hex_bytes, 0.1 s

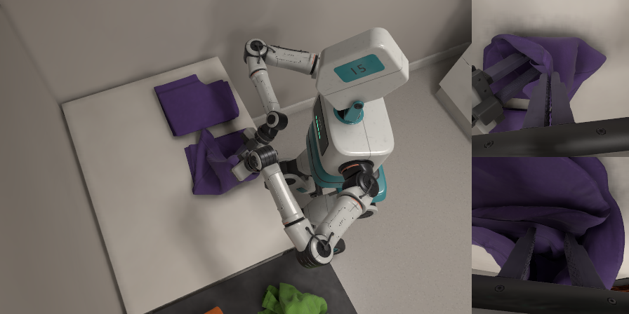R 78 1416 678, -54 74 -40, 60 0 -80, 44. L 79 1296 619, -25 93 28, -74 0 -67, 4. Base. Camera 2243, 5 89 46, 100 -6 0

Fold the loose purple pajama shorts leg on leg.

7CC7F57F9800800800A8B800800800800800800FC4800800800
